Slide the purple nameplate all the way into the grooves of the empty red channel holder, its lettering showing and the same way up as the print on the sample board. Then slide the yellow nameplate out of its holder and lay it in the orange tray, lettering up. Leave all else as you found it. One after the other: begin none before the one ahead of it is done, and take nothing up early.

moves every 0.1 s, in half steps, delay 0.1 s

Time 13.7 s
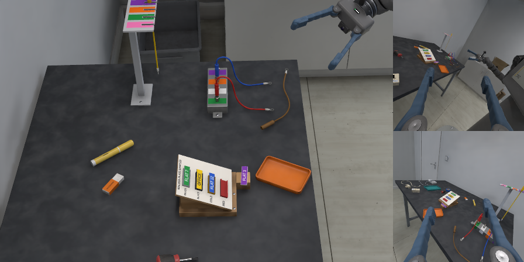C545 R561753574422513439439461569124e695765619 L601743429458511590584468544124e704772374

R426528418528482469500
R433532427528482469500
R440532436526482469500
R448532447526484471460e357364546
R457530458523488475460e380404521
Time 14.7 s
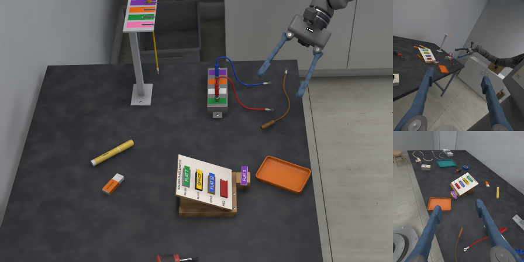C545 R540764552449557436414470542076e646733638 L601743429458511590584468544124e704772374

R450544445528480469460
R449550443530480470462
R449554443530480468500
R449562441532480468500
R449570441532480468500
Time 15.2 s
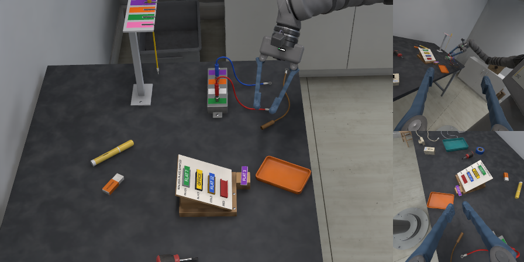C545 R530774541471577443405483525021e621743623 L601743429458511590584468544124e704772374

R449582439530480470500
R451596439528482473500
R459600444523486479500
R469592456
R482574469
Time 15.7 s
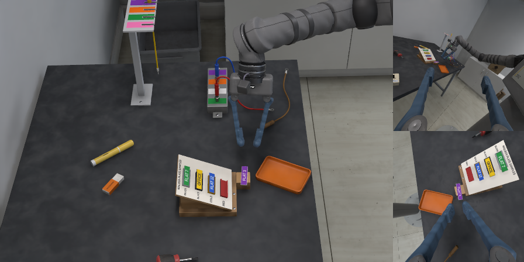C545 R520792529495590456401500511021e598744599 L601743429458511590584468544124e704772374

R490556483
R495536489
R499520496
hold
hold
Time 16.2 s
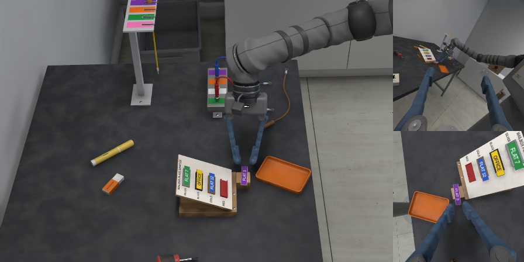C545 R518801526496591458401500510021e595747592 L601743429458511590584468544124e704772374

hold
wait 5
R500512498
R499522496
R499526494
R499522494500502500500
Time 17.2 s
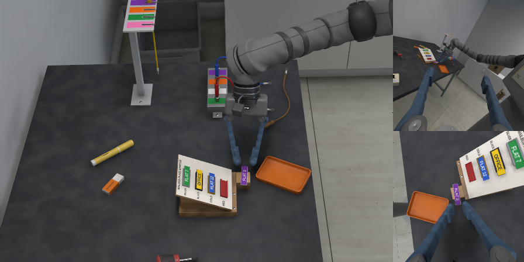C545 R518802526496591458401500511021e595748591 L601743429458511590584468544124e704772374

hold
hold
R500504500
hold
R500500500500500500488
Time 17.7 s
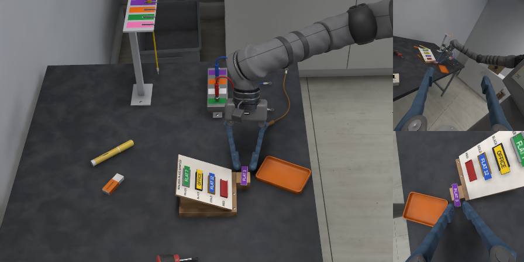C545 R518805525495591458401500511021e596749590 L601743429458511590584468544124e704772374

R500500500
hold
hold
hold
hold
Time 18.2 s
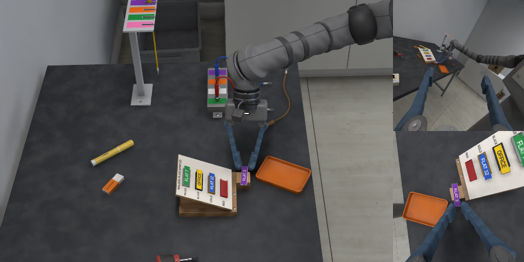C545 R518805525495591458401500511013e596749590 L601743429458511590584468544124e704772374

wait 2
R498488502500500502500
R493476505501498506500
R485466510502498516500
R476466515504496529500e517506526
R470472516505494537500
R465480518507494541500
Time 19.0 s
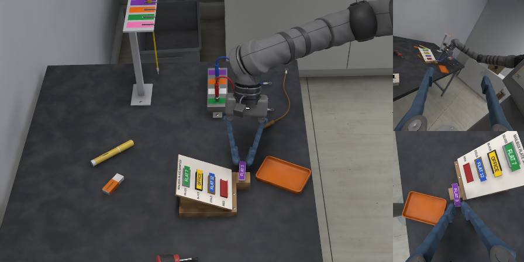C545 R516801526489591459401493510013e597748593 L601743429458511590584468544124e704772374

R462488517507494543500
R460496515507494543500
R461504509505496537500
R463510503504496529500
R472516495
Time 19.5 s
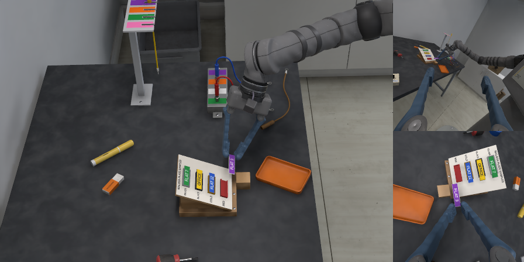C545 R509799529466586462406465505013e602752598 L601743429458511590584468544124e704772374

R481516492
R489512493499500504500
hold
hold
hold
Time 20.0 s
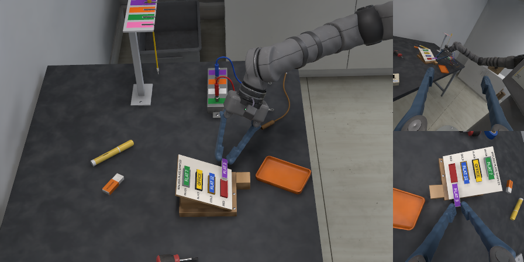C545 R505801528460584462409458504013e602754596 L601743429458511590584468544124e704772374

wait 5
R498502498502500500500
R499502496
R499502494
R499502494
R499500492
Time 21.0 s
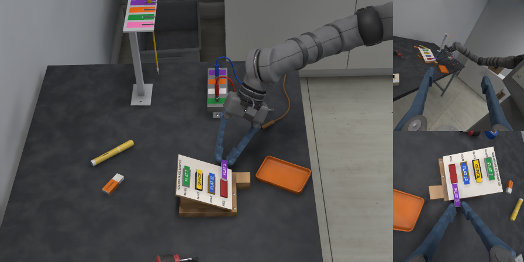C545 R505802528460584463409458504013e602754595 L601743429458511590584468544124e704772374

R499500490
R500500488
R499500490
R499500492
hold
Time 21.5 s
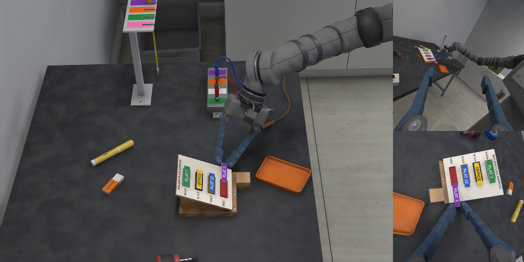C545 R505802526460584463409458504013e602755594 L601743429458511590584468544124e704772374

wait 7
R500500498500500500510
R500500498500500500508
hold
hold
hold
hold
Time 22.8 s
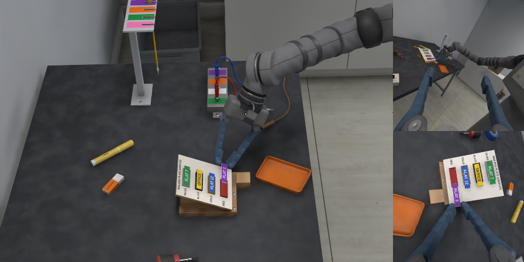C545 R505802525460584463409458504019e601755594 L601743429458511590584468544124e704772374

R498500500
R501494496500500502500
R505484491499500504500
R507474475501500508500
R507468461502500514479
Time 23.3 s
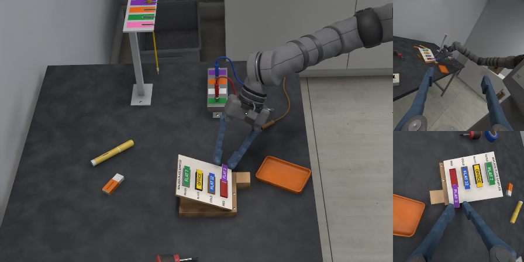C545 R505801525459583463410457504021e601755594 L601743429458511590584468544124e704772374

R501474444502500516500
R496482433502500518500
R494494437502500514500
R493502447500500512500
R492506465
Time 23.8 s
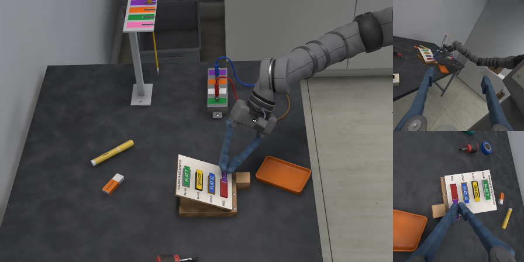C545 R505796514451579464414448503000e601756591 L601743429458511590584468544124e704772374

R493508477
R495508489
R499510494
hold
R500506498
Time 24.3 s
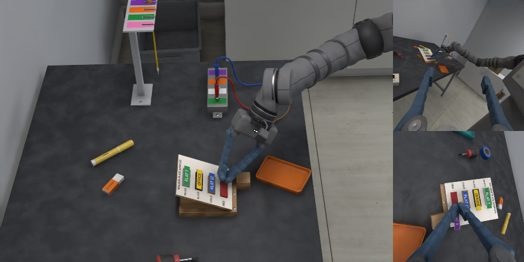C545 R504798510448578464416446503000e600758587 L601743429458511590584468544124e704772374

R497502492
R494500481
R495500473
R496502469
R498502469
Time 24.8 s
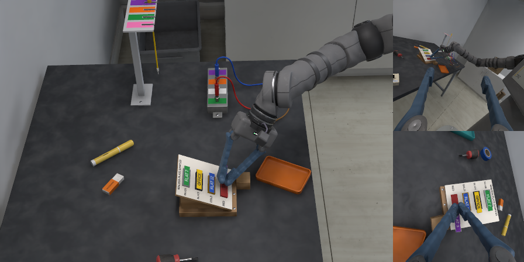C545 R504798507448578464416446503000e600758585 L601743429458511590584468544124e704772374

R498502469
R499502478
hold
R501500494
R502496500
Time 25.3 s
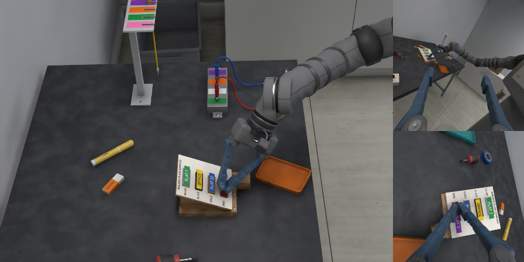C545 R503798503448578464416446503000e598759581 L601743429458511590584468544124e704772374

R503496523
R504496551
R501500555
R499504542
hold
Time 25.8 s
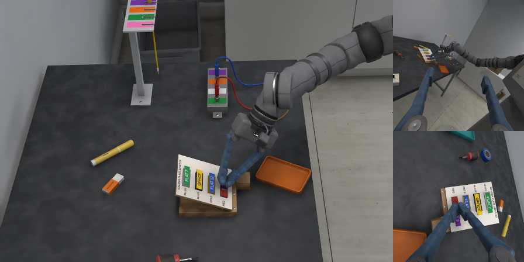C545 R504797508448578464416446503000e600759586 L601743429458511590584468544124e704772374

R497504508
R499502494
R498502482
R498502471
R498502466
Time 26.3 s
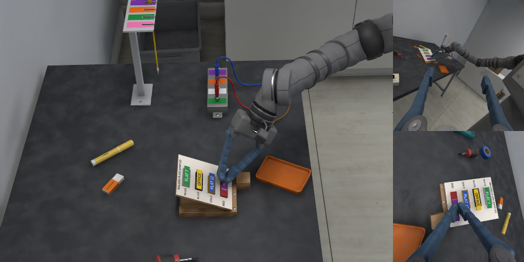C545 R504798509448578464416446503000e600759586 L601743429458511590584468544124e704772374

R498504466
R498502466
R498504466
R498502466
R496504465
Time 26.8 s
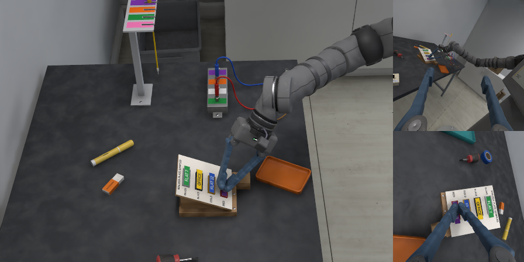C545 R503798503449578464416446503000e599759581 L601743429458511590584468544124e704772374

R496502467
R497502475500500500500
R498502484
R499498494
R502494498
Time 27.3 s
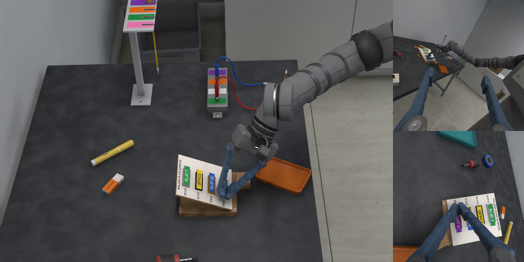C545 R503798498449578465416446503000e597759577 L601743429458511590584468544124e704772374

hold
R502494500
hold
R500498500
hold
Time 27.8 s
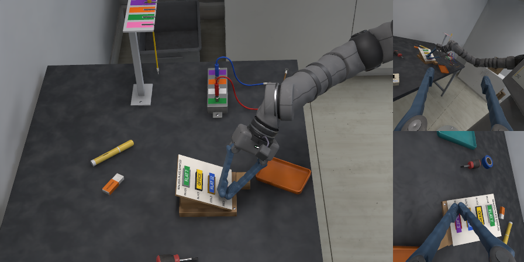C545 R504797497449578464416446503000e597759577 L601743429458511590584468544124e704772374

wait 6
R486488500
R469476502e479476491
R449466502
R437466502
R437472502
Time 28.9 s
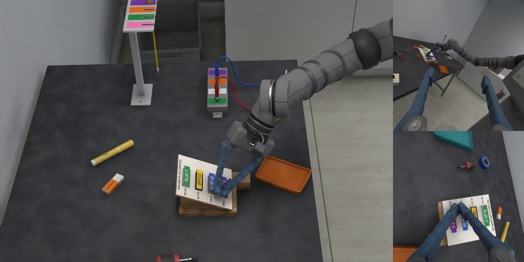C545 R500794498448578464416446503000e595757576 L601743429458511590584468544124e704772374

R443480503
R459490503
R474496501500502500500
R486500500
R492504499
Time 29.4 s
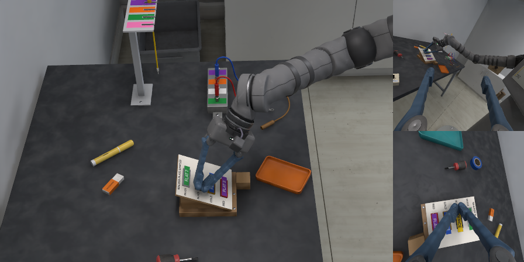C545 R490791498449578464416446503000e590751570 L601743429458511590584468544124e704772374

R496506501
R498506502
R499504510
R500504516
R499504524
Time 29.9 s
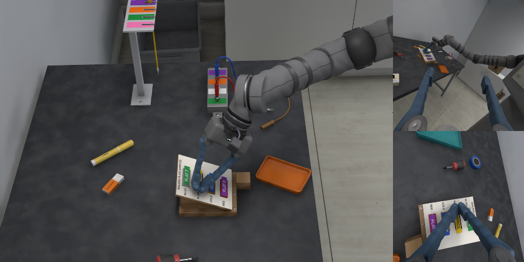C545 R489791498448578464416446504000e590751569 L601743429458511590584468544124e704772374

R500504528
R500504528
R500502530
R500502530
R500502528
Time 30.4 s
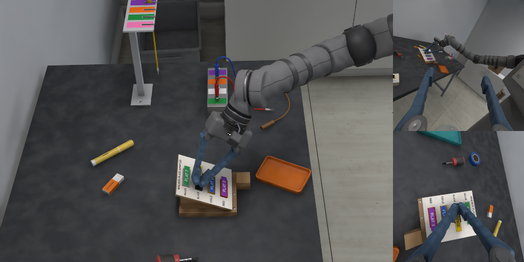C545 R489791503448578465416446504000e591751573 L601743429458511590584468544124e704772374

R499504526
R499504524
R499504520
hold
R501500506
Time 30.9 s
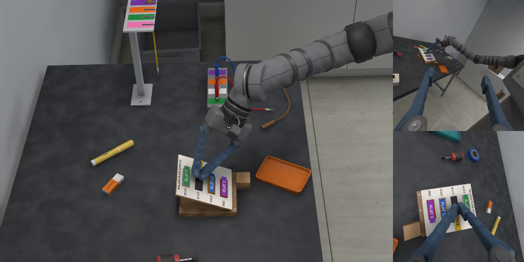C545 R489791508448578465416446504000e592752576 L601743429458511590584468544124e704772374

R502496498
R502494470
R499496443
R498500439
R495506459
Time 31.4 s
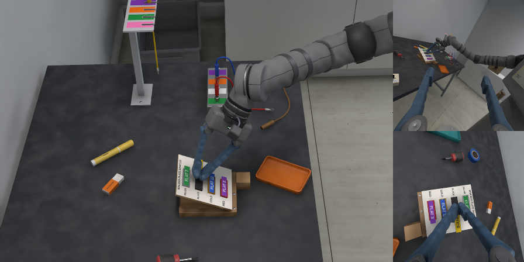C545 R489791505449578465416446504000e591752575 L601743429458511590584468544124e704772374

R496504485
R498502504
R500500514
R500502518
R501502520
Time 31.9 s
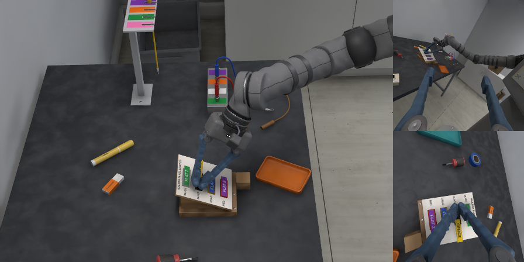C545 R488791501449578465416446504000e590752571 L601743429458511590584468544124e704772374

R501502520
R501502522
R499502522
R500500516
R498502512
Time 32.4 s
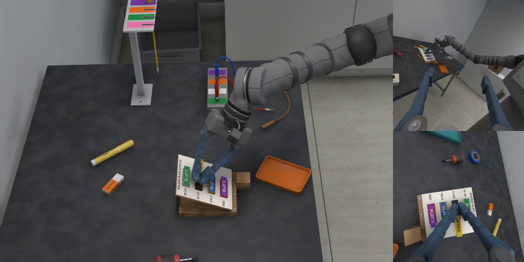C545 R489791505448578465416446504000e591752574 L601743429458511590584468544124e704772374

hold
R500500502
R502496500
R504492501500500500518e499494510
R507488511
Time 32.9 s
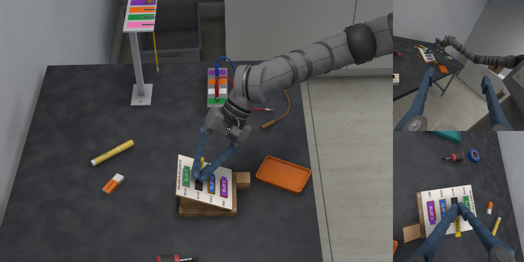C545 R489791507449578465416446504000e591752575 L601743429458511590584468544124e704772374

R509490525499500496500
R512496546499500490500
R514500564498500486500
R515506576498500482500
R512510580498500482500
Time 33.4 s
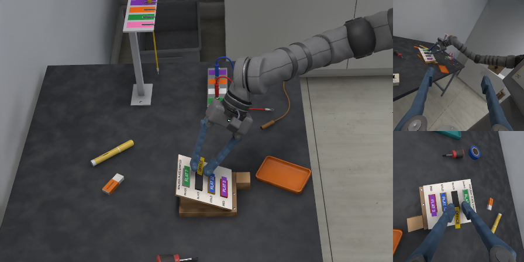C545 R491790512451580464414449504018e592750580 L601743429458511590584468544124e704772374

R507516569500498484500
R503518557
R501516536501500494500
R499512522
R498508512
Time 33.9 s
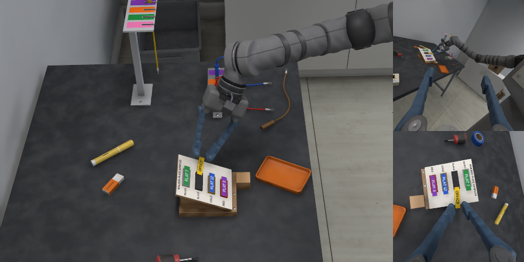C545 R492793525459584464410458504018e593749585 L601743429458511590584468544124e704772374

hold
hold
hold
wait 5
R496508499
R494516497500498500500
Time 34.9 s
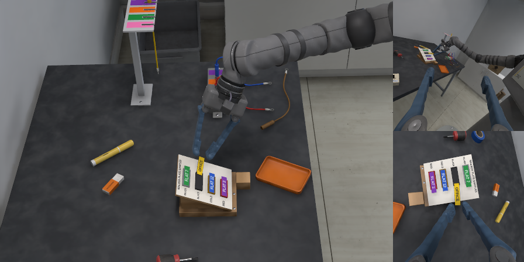C545 R492794527459584464409458504018e593749586 L601743429458511590584468544124e704772374

R492518497
R492512497
R492504497
R492498499
R492498499
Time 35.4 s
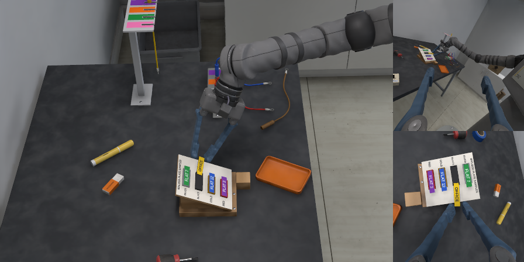C545 R490796526460584464409458503018e593749584 L601743429458511590584468544124e704772374

hold
hold
hold
R500498502500500500492
hold
hold
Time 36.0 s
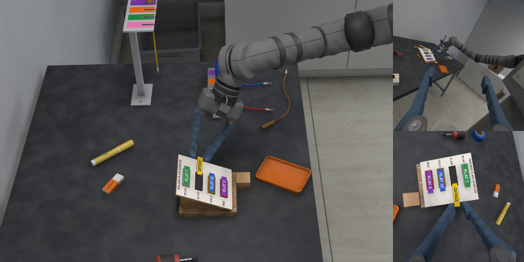C545 R490796526460584464409458503018e592749583 L601743429458511590584468544124e704772374

R500500500
hold
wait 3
R499500504
R501498510
R502496518
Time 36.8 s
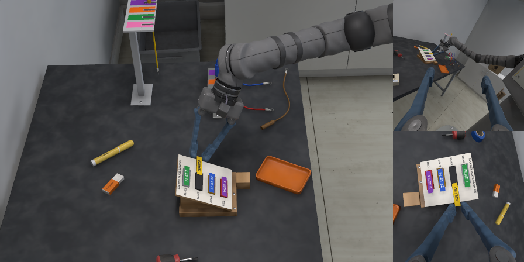C545 R490796526460584464409458503014e592749583 L601743429458511590584468544124e704772374

R505494527
R517486526
R533478522502496498500
R559476515507484493500
R576480506514472486500
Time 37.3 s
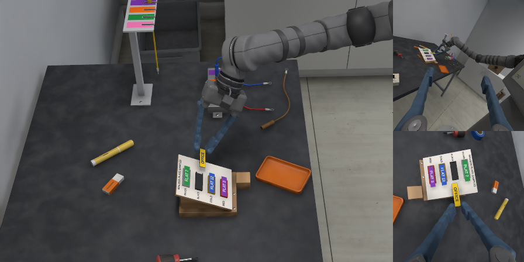C545 R493793531460584464409458502014e594749588 L601743429458511590584468544124e704772374

R583490498518462482500
R582496492521458478500
R576502487521456478500
R570506487521456478500
R567508484521456478500
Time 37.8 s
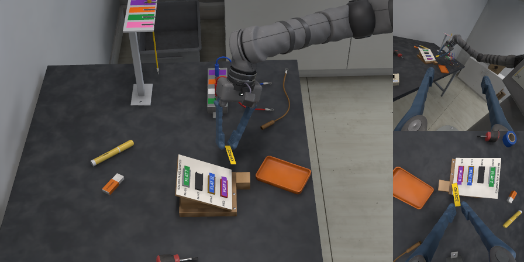C545 R508791531479592467408470475014e595746592 L601743429458511590584468544124e704772374

R567510484523456479500
R567510484523456479500
R569514482523456479500
R573518479521456478500
R580526476521458478500
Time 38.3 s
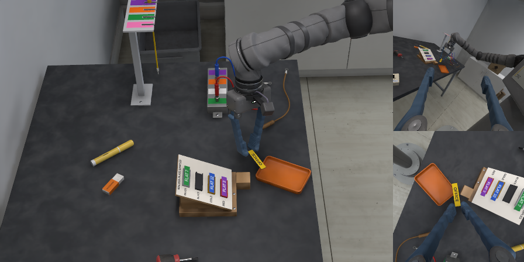C545 R522794527500598479417488445014e591742588 L601743429458511590584468544124e704772374

R578530476516468484500
R571534477
R553534482505492495500
R534530490
R517520494
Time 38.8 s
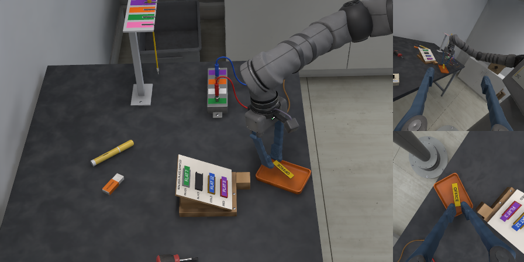C545 R535800523511599488427500431014e590743586 L601743429458511590584468544124e704772374

hold
hold
hold
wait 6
R500512500
R502524500500502500500
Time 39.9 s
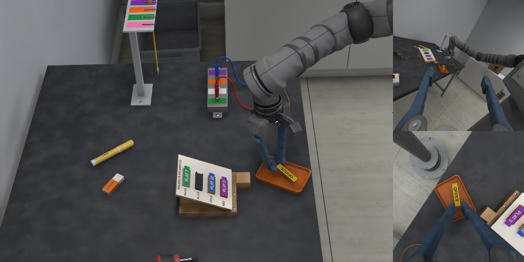C545 R537802522511599488428500431014e591744586 L601743429458511590584468544124e704772374

R502530498
R502528498
R500520500500502500500
R500514500
hold
